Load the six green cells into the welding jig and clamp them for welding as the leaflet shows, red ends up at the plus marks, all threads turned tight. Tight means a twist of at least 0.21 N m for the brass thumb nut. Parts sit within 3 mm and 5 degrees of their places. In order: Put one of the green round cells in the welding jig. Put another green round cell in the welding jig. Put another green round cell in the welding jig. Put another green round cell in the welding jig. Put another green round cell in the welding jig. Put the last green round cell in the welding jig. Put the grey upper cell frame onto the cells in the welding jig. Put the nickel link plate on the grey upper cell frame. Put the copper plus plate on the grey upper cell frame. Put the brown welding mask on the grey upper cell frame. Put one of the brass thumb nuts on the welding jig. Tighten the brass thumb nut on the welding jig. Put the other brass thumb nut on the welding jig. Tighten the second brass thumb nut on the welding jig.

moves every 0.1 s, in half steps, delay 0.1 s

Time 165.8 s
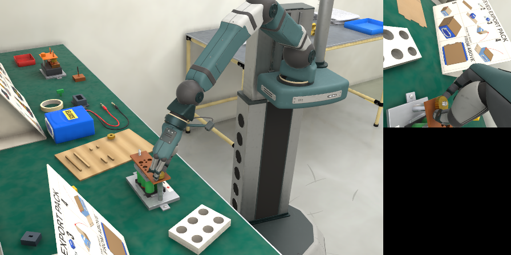C529 R480670489477597510458500409013t515527625i515566626m506544574e553573567

Rt502520493i503480493m500500497
R500500500499502498500t503530488i505469487
R498500501495512491500t503528489i505471488m500500497
R496498502492522484500t504529489i505471488m500500497
R496500502488528481500i502470487m500500497
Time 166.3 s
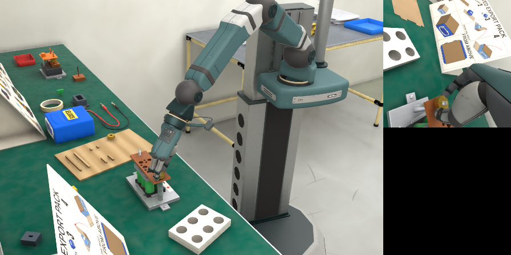C529 R480670489482598509452500412010t514529624i519565626m506544571e553573567

R496500502488530481500m500500497
R496498505488530481500t506528489i504472488m500500497
R496500505486532482500t508526490i502474489m500500497
R497500506485532483500t509525491i501475490m500500497
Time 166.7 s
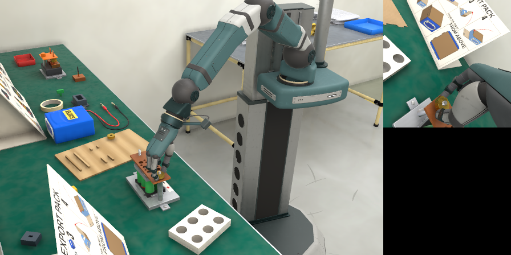C529 R480670489497600503434500425010t511529624i520564626m506544567e552574567

R497500506484532486500m500500497
R497500506484530486500
R498500505482530487500t511526490i498473488m500501498
R498500505482530487500t512528489i498472487
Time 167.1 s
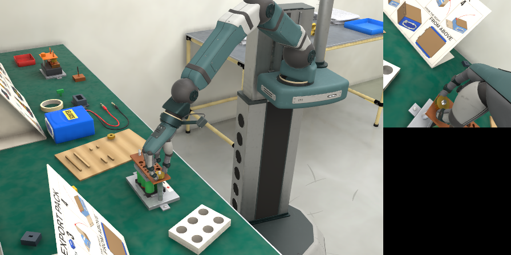C529 R480670490508599489418500442009t511530624i522564626m506544564e551573568

R497498506483526489500t508521493i496476490
R497498504488516495500t502507499i498492498
R498500505497504499500t498499500i504500500m500499501
R498498505509490504500t497497500i508503501
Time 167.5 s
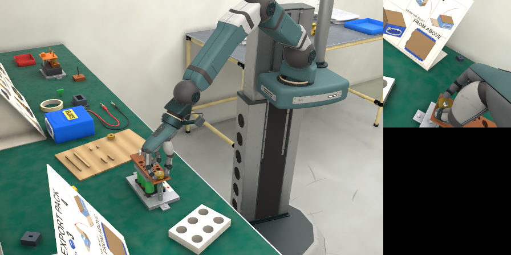C529 R480670489511597478410500455011t514529624i517565626m506545563e552572569

R498498501516478510500t497495499i504504500
R501500497518472513500t500493500i499506500m500499505
R503500496518470513500t502495500i496504500m500500506
R503498496518470513500i494502500m500500506
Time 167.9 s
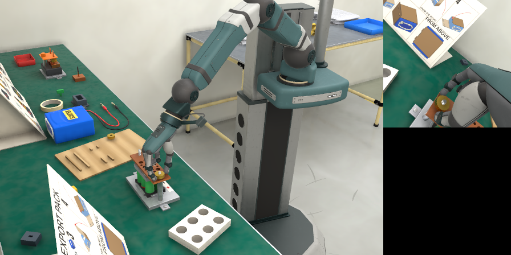C529 R480670490507599490419500441019t512523624i522570626m506543566e551573569

R503500496516470514500t502500500m500500506
R503500496515468517500i497500499
R504500495515468517500i498500499m500500503
R505500497514470518500
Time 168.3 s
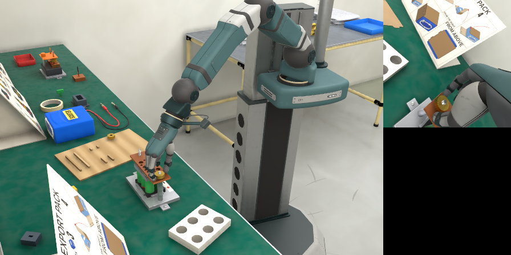C529 R480670490496600503435500424020t514522624i516571626m506543573e551574568

R504500498511472517500
R502500499507484510500t501500500
hold
hold
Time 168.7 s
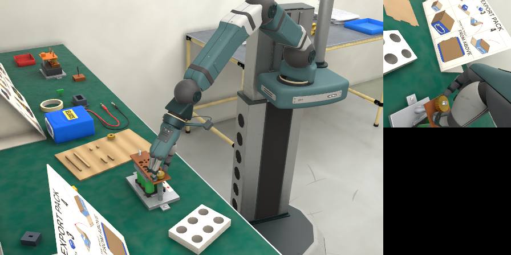C529 R480670489486599509448500414020t515522624i515571625m506543574e552573567

R500500500500500500500t500505500i499495500
Rt500503500i500497500
Rt501515497i502486497m500500498
Rt500503500i500495500m500500501
Rt500498500i500501500m500500501
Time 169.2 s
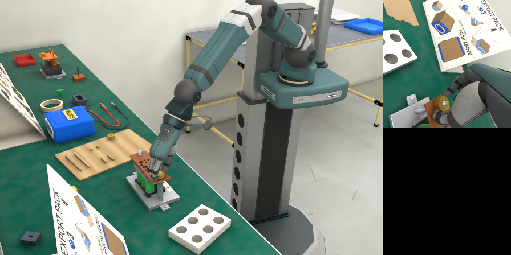C529 R480670489486599509448500414013t515527624i516567625m506543573e552574567

Rt501512497i502487496m500500499
Rt502527490i504473489m500500497
Rt504535485i506466484
R501498502499502498500m500500497
R499498503494512492500i507467484m500500497
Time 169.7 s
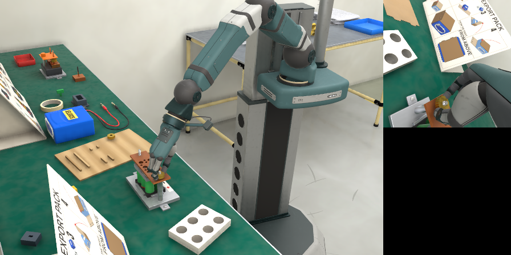C529 R480670489486599509448500414010t515529623i515565624m507543571e552574567

R498498501490524485500m500500497
R496498502486530482500m500500497
R496498505486530482500m500500497
R496498505485530485500
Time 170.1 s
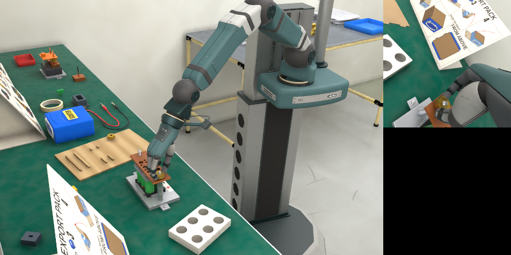C529 R480670489496600503436500423009t513529623i515564624m507543568e552574567

R497498506484532486500i506467485m500500497
R497498506482532487500
R495500507485528488500t511532487i505468486m500501498
R497500506491518491500
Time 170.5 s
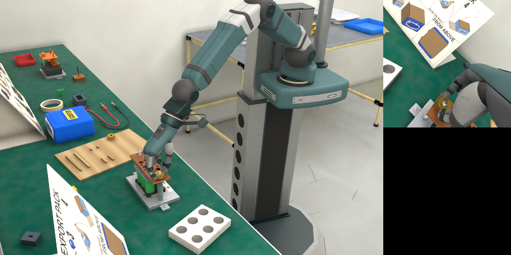C529 R480670489506599491420500440009t509530623i517564625m507543565e551573568

Rt513531487i503470486m500501499
Rt514530488m500501499
Ri502471487
Rt511522492i501478491
Rt504508498i500492498
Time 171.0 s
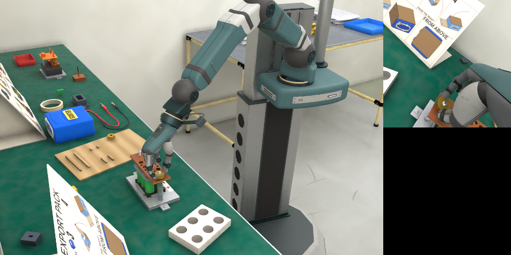C529 R480670489509599486416500446009t509530623i519564625m507545563e551573569

Rt500499500i500501500m500499501
Rt499497500i500503500
Rt500495500i500504500
Rt504492501i499507500m500499505
Rt505494501i498508500m500500506
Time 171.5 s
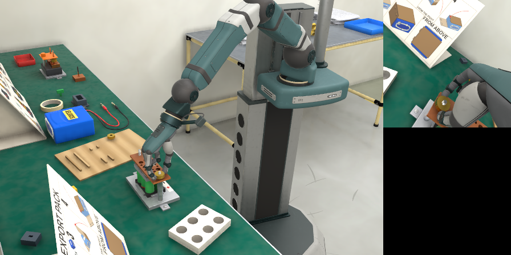C529 R480670490509599486416500446014t508527623i518568625m507544564e551573569

Rt505496501i497503500m500499507
R500498500t504497501i498501500m500500506
R500490500i499500500
R500482500
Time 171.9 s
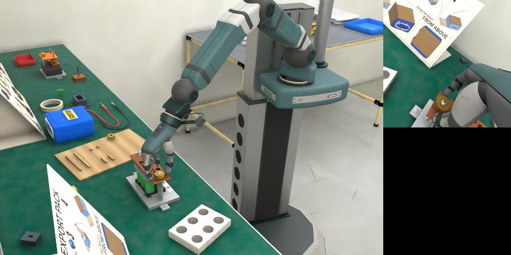C529 R480670490509599486416500446023t513521624i516574625m507543571e551573569

R500474500501496502500m499500501
R500468500505492504500
R499462503
R495464512503498501500
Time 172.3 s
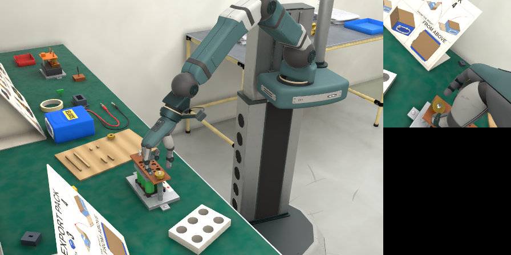C529 R480664490508599488417500444024t515519625i516574625m506543574e552571570

R477484543505498506500
R460508570507496510500
R453518583508496511500
R450522587511496512500
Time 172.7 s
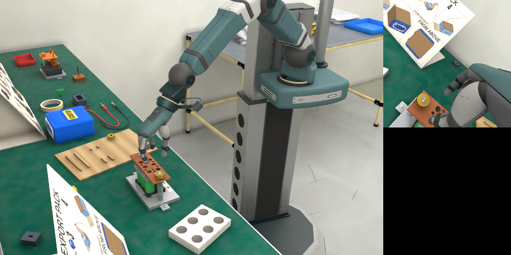C529 R475661498504600492418498442024t515519625i516574625m506543574e552567574

R450522587511496512500
R451524588510498511500
R451524588512498510500
R451522588513496511500
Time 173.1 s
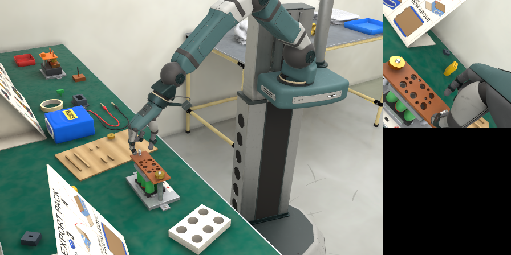C529 R464666517495600499420496440024t515519625i516574625m506543574e548566581

R450522589513496511500
R449522588512498510500
R450524589512498510500
R451524588514498509500
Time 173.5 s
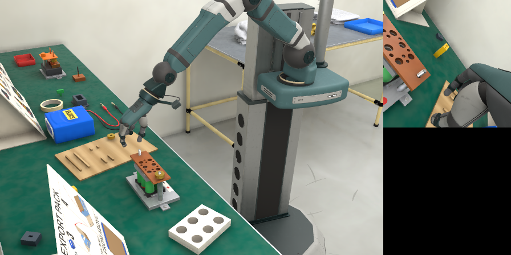C529 R454671536487599508422495438024t515519625i516574625m506543574e543568587

R451522588514498509500
R451522588514496510500
R451524588514496510500
R450522587514498509500
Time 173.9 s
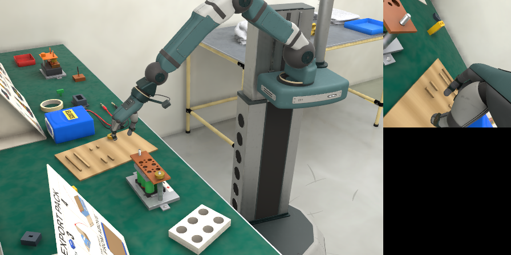C529 R443676555480596518423496436024t515519625i516574625m506543574e538571593

R451524588514498506500
R453522583515498508500
R465526563512498505500
R479526538506498503500
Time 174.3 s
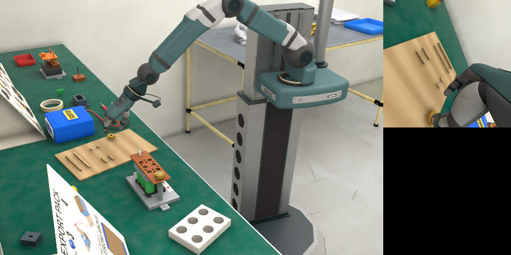C529 R432681574475593528425499434024t515519625i516574625m506543574e532576599

R493516517
R498504505
hold
R500500500500500500500
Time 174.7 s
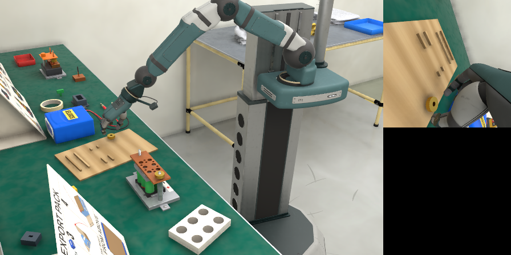C529 R430684579473591530425500434024t515519625i516574625m506543574e529579600

R500502500
R501514502
R501524502t500502500
R498528501t500501500i499499500
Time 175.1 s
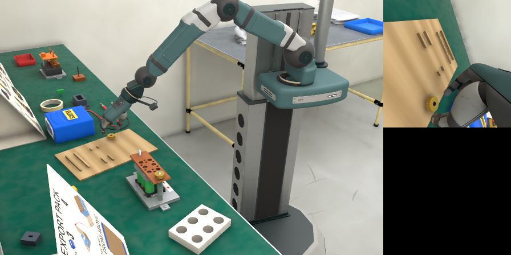C529 R430686579473591530425500434024t515519625i516574625m506543574e529579600

R500526500t500506500i499495500
R500516500i500490500
Rt500505500i500495500
Rt500505500i500494500
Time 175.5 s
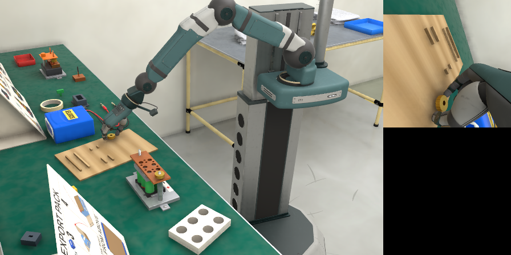C529 R429691579473591530425500434018t515524625i515570625m506543574e527583600

Rt500502500i500499500
Rt501505499i501493499
Rt501510497i502489497m501500497
Rt501506498i501492498
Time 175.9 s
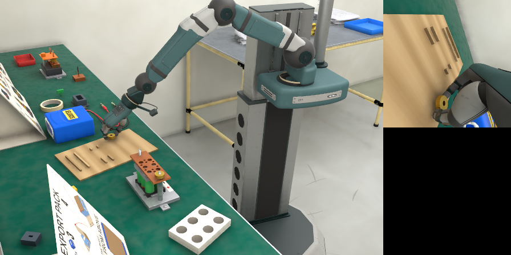C529 R429691579473591530425500434013t515527624i516566626m506543574e527583600

R502492499t500507498i500492498m500500497
R503482496m500500497
R511462483500496500500m500500497
R520448465500494500500t500508498i501492498m500500497
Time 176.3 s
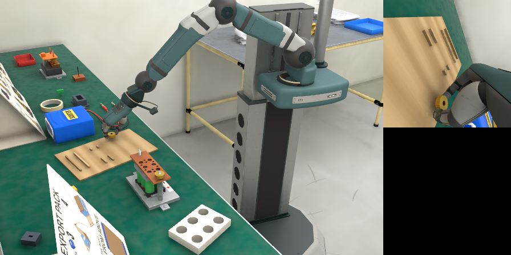C529 R430688578473591530426500433012t515527624i515565625m506543569e528581600

R533452442500490500500m500500497
R543464426500486500500t501509498i502491498m500500497
R544468421500484500500m500500497
R546470420500484500500t501510498i502490497
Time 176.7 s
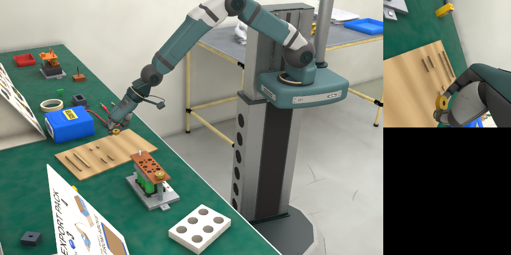C529 R437679565470591528432500427012t515527624i515565625m507543566e534574596

R548470419499484498500t501511498i501489497m500501498
R547470417499484498500
R546470415500484500500t501512497i501488497m500501499
R547470417500484500500m500501499
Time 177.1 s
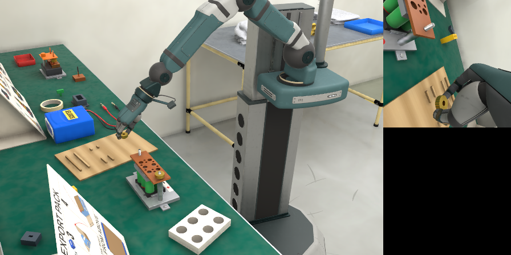C529 R447672548467591524441500419012t515527624i515565625m507544563e541568590

R547470417499484498500
R549470416499484498500t501511497
R549470416500484500500t501510498i502489497
R546474420500486500500t501507499i502492498
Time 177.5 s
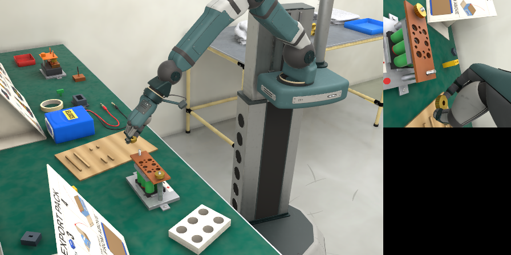C529 R457666530464591520451500413012t515528624i515565625m507545563e547565585

R533486442500490500500t500504499i501495499m500500501
R520500465500494500500t500504499i500496499m500500502
R510506484m500499503
Rm500499503
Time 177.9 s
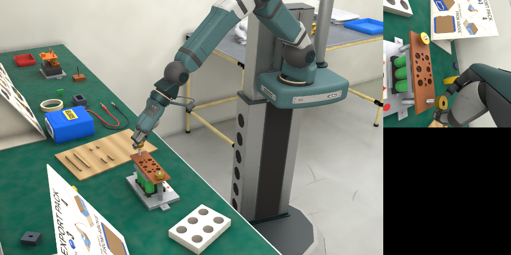C529 R463664519463591518457500410013t515527624i515565625m507545564e550564581

hold
Rt500506499i501494499
Rt500507498i501493498m500501500
R499504498498504496500t500508498i501492498m500501499
R498508496497506495500
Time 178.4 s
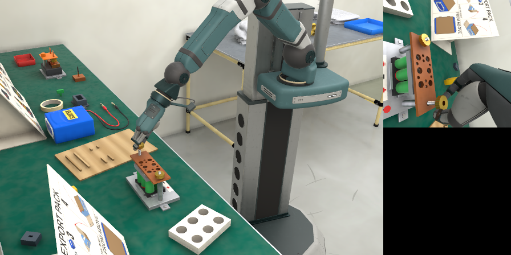C529 R463664519463591517457500410013t515527624i515565626m507544566e550565581

R499512498498504496500t501509498i502491498m500500498
R500514500499502498500i502490498
R500516500m500500498
R500518500
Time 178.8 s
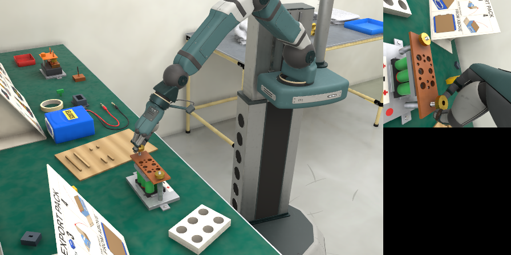C529 R463666518466593517455500411012t515527624i516565626m507544564e549566580

Ri501491497
Rt501508499i501492498
R502500499t501507499i501493498
Rt501508498
R500500500499502498500t501507498m500500501
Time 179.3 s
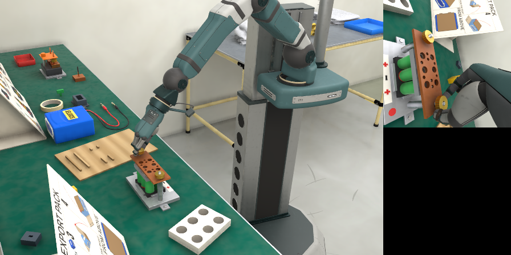C529 R463669518466593517454500411013t515527625i515565626m507545563e548567579

R500498500495510491500
R500498500490520485500t501508498
R501498502489524483500t502511497i501490497
R499498503489526483500t502513497i501488497m500500499
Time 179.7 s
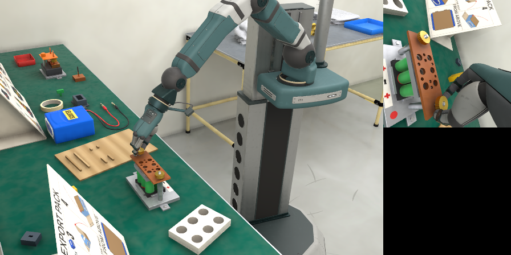C529 R463669518473595516448500415013t514527624i516565625m507545564e548568579

R498498501487526484500t503513497
R496498502487526484500t503513497i502486496
R497498504485528485500t503512497i502487496
R497498504485528485500t504510498i502488497
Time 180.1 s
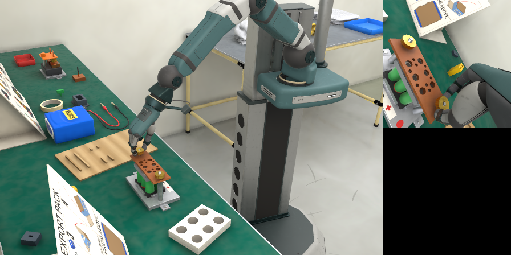C529 R463669518488599511432500426012t514528624i515565626m507545563e547569579

R497498504486526487500t503509498i501490497
R499498503487524489500t502507499i501493498
R501500502492516493500t500503499i500498499
Rt500499500i500501500
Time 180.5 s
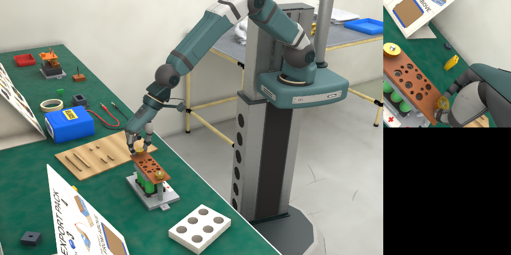C529 R463669519499600502419500441012t514528624i515565625m507545563e546569580

Rt500497500i500503500
Rt500495500i500504500
Rt501492500i500508500m500499505
Rt501495500i500506500m500498507
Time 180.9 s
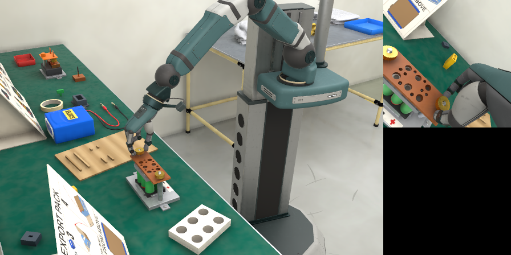C529 R463669519500600500418500443016t514525624i515568625m507545563e546569580

Ri500503500m500499509
R502498504t501496500i501504500
R514498518500502500500m499501504
R527500534i500503500m499501502
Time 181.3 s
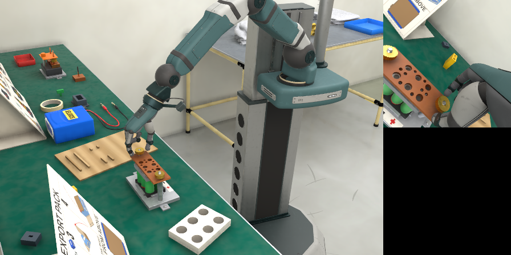C529 R463669519500600500418500443024t514520624i515574626m507543572e546569580

R529500548500504500500m500500502
R526500554500506500500m500500501
R529500539i501488499
R528500510500498500500i501491499
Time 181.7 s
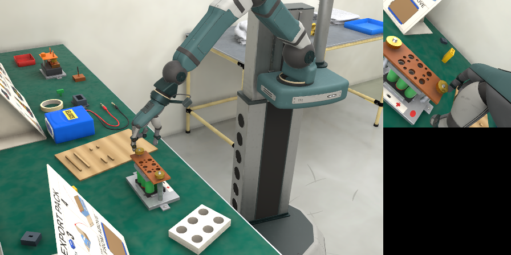C529 R468668528500600500416500446032t515517624i514583626m506543574e550563585

R518502477502494499500i500498500
R503500453502492499500i500501500
R491500444500492500500
R482502439500494500500i500508501
